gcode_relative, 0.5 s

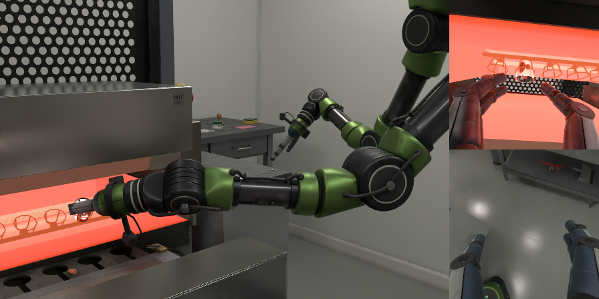R 463 -648 5, 51 -26 -82, -36 -93 8, 126, tips 0 -75 146, 12 74 147, -12 74 147. L 867 239 68, 68 -67 -30, 70 71 0, 54, tips 0 36 145, 12 -36 147, -12 -35 147. Camera 536 1137 356, 8 -98 -19, -100 -8 0

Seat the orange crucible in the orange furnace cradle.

T2 G91 G1 X-61.4 Y61.4 Z30.5 A3.5 B3.5 C0.1 S54.2
